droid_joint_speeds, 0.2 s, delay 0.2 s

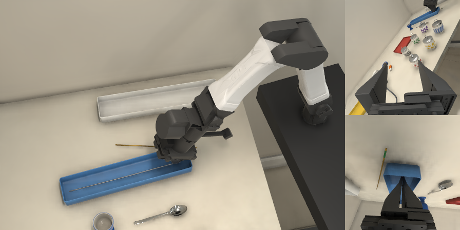R joints 0 18 123 9 92 2, 445 -303 22, 49 -3 -87, 4 100 -1, 1. L joints -57 5 142 66 17 22, 274 323 182, 72 -65 -24, -65 -53 -54, 75. Camera 638 286 1329, -15 -48 -86, -95 31 -1

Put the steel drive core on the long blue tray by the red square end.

[0.00, 0.00, 0.01, -0.02, 0.02, 0.00, 0.81, 0.00, 0.00, 0.00, 0.00, 0.00, 0.00, 0.00]
